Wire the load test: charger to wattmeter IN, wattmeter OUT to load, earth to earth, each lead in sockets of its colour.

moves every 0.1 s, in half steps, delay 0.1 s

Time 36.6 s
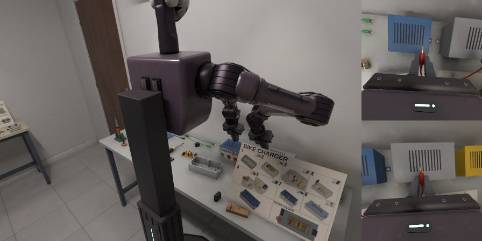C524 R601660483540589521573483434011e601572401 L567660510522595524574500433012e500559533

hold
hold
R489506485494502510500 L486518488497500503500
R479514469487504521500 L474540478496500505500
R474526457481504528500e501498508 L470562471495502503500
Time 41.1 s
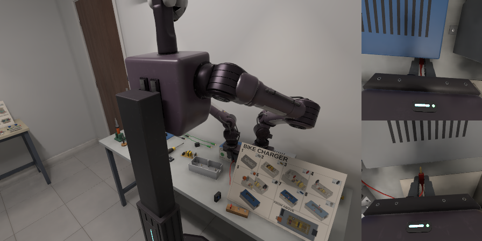C524 R593683471507600494574491433011e597578410 L565696508515597517574500432012e502580518

L525498532
L500500503500500500500
hold
hold
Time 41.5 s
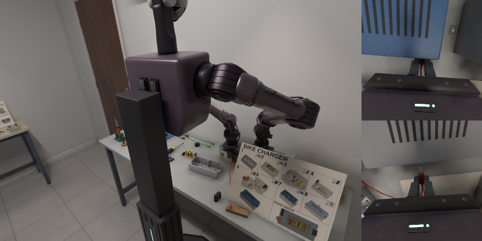C524 R594683471506600494574491433011e597579411 L565696508514598517574501432012e502580518

hold
hold
hold
hold
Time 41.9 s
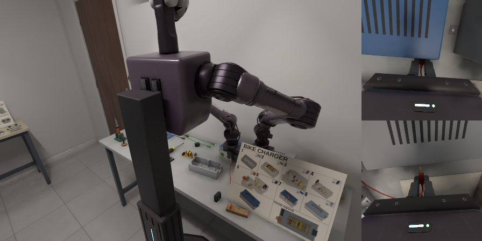C524 R594683471507600494574491433011e597578410 L565696508514598517574501432012e502580518

L500500500
L497500497500500500516
hold
hold
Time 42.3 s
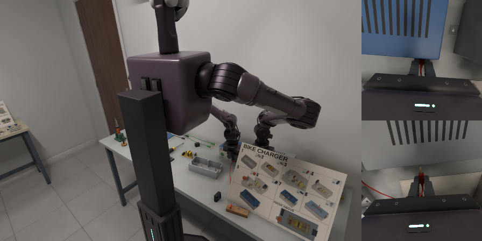C524 R594683471506600494574491433011e597578410 L565696508514597517574501432012e502579518

hold
hold
hold
L496494499
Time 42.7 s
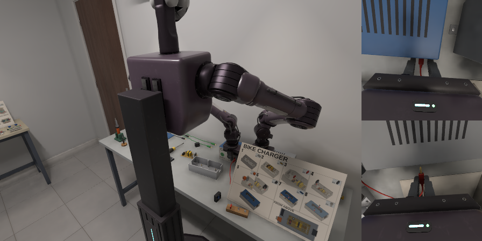C524 R594683471507600494574491433011e597578410 L565696508514598517574501432028e502580518

L494474498
L491448498500498497500
L483424501498492496500
R495500503500500497500 L472410511497482495500
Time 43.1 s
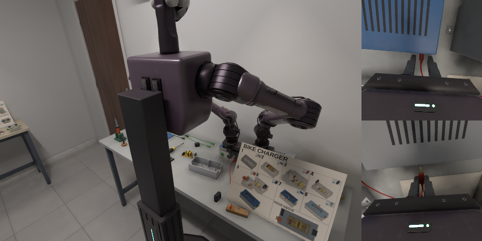C524 R594683471506600494574491433011e597578410 L564688507515597517575500433028e501576523

R483512514499498489500 L462408523494468492500
R469526526498498477500 L454412532494456489500e448460563
R457538537496496465500 L449412535492448488500
R452542543496496462500 L447410531490446487500
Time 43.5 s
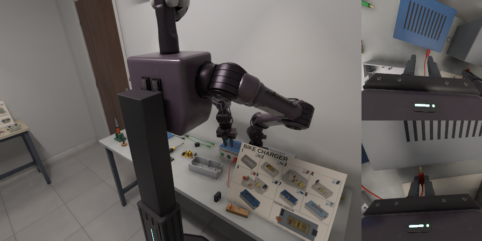C524 R590687475518598493573482434011e595581415 L556668513518597517589491456028e491567537

R463538537498496469500 L448410524489444485500
R479530524499498480500 L452408516487440484500
R494516510 L460414510487438484500e448470529
R499504502501500498500 L467424508487436484500e465454522
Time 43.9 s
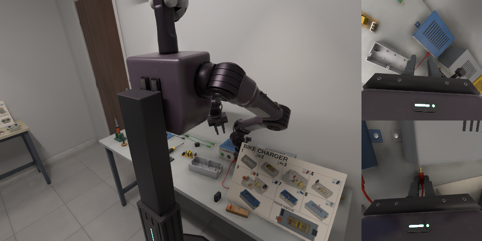C524 R583695483538592491569466437011e585589430 L545648518522596517597477499028e476561548

L478438507485434484500e476442519
L488452508483436483500e478462510
L493462508485440484500e484470510
L493468508485444484500e488468505
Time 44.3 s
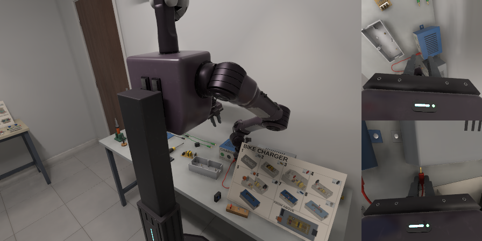C524 R583696483538592492569466437011e584590431 L541635520527595518582468548028e469551552

L495474506488456487500
R500498497 L497480503492470491500
L498490499495484496500
hold
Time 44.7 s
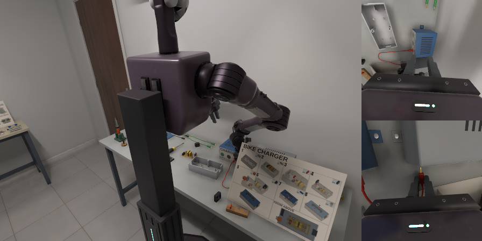C524 R583696483538592492569466437011e584590430 L541630522529594519561467572028e466546553

hold
hold
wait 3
R497500497 L498500496
hold
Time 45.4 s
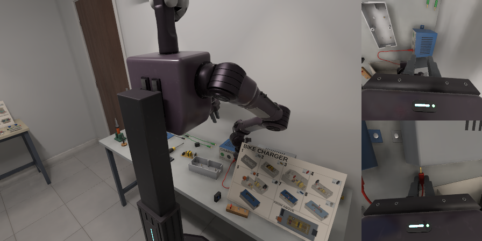C524 R583696483538592492569466437011e584590430 L541630521529594518561467572028e466547553

L497498497
hold
L498498499
R500498500
R503496503
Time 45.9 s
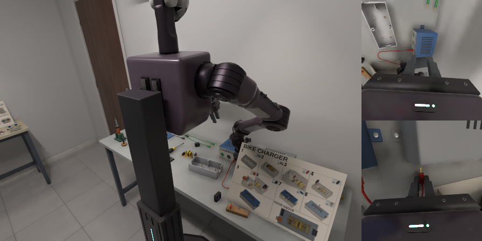C524 R583696483538592492569466437011e584590430 L541630521529594519561467572028e466547553

R506496505
R508498507
R508498507
R506498505
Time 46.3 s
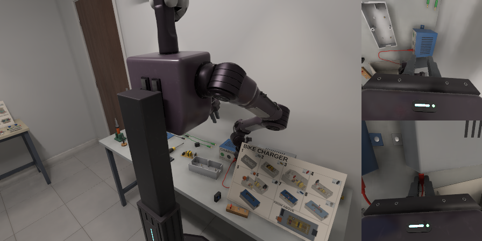C524 R585696484538592492570466437012e584590431 L541630521529594518561467572028e466547553

R508498507
R511498512
R514498515501500498500
R518498518
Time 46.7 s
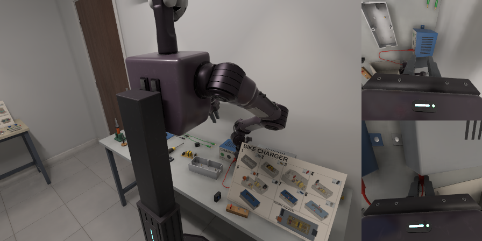C524 R585696484537592491570466437012e584590432 L540630521529594519561467572028e466547553

R520498523
R523496525
R523494528
R524492531
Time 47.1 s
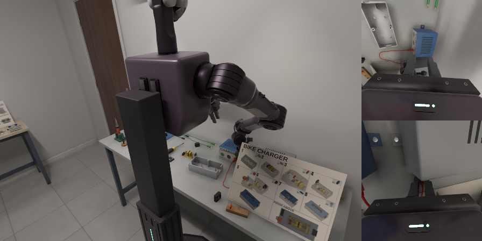C524 R586697485535593489570466438012e583590433 L540630521529594519561467572028e466547553

R525488532
R524486531
R500500500500500500500
hold
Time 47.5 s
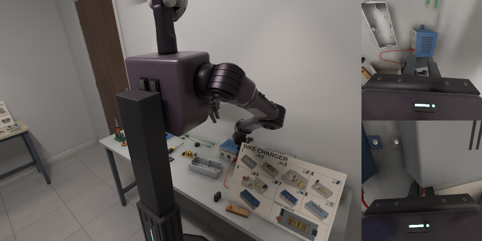C524 R586697485535593489571466438012e582590434 L540630521529594519561467572028e466547553

hold
hold
hold
hold
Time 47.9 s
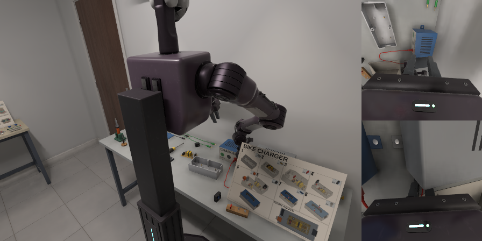C524 R586698486535593488571466438011e583590434 L541630521529594518561467572028e466547554

hold
hold
R500494503501500498500
R502490504504500495500
R503486505507502495500
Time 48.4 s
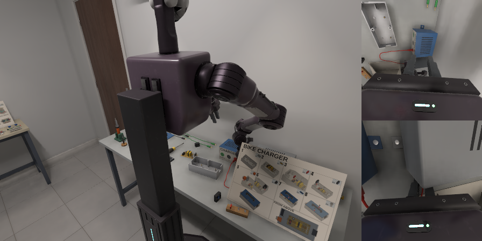C524 R586697486535593489571466438012e583590434 L541630521529594519561467572028e466547553

R506488508507502495500
R509492511
R512494513
R514492517
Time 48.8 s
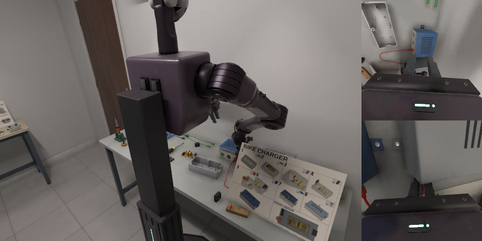C524 R586696486537592491570466437011e583589433 L540630521529594519561467572028e466547553

R519494521503500497500
R522494524
R520494523
R522492527
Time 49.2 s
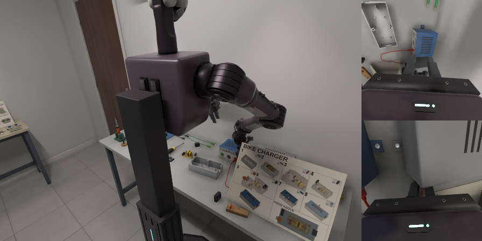C524 R587696486537592490570465437012e583589434 L540630521529594519561467572028e466547553

R523490528
R522488530
R522486530
R522486530
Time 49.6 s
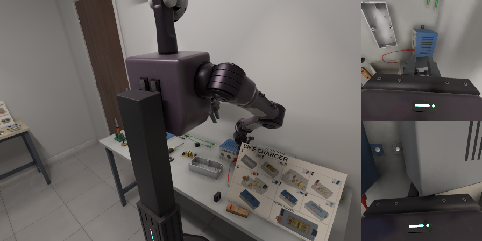C524 R589697488537592490570465438012e582589436 L541630521529594519561467572028e466547553

R524486534
R528486538
R531486540
R503502503500500500500
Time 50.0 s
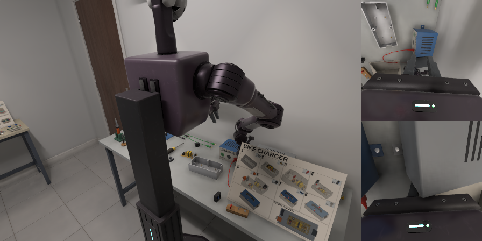C524 R589697488536592489570465437012e581589437 L540629520529594519561467572028e466547553

hold
R502502504
hold
hold
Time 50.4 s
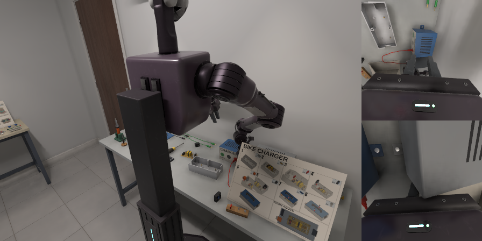C524 R589697488537592489569465437012e582590436 L541630522529594518561467572028e466547554

hold
R491496492
R476492479
R460492479505500507500
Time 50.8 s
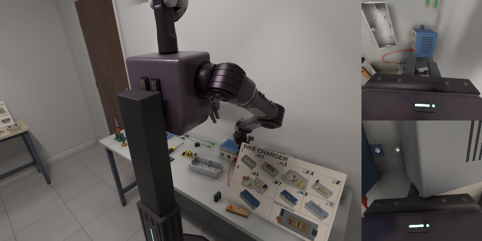C524 R588697488536592489570465437012e582590435 L541630521529594518561467572028e466547553

R448488492511500509500
R442486506515500513500
R440488517517500514500
R449488519515498513500
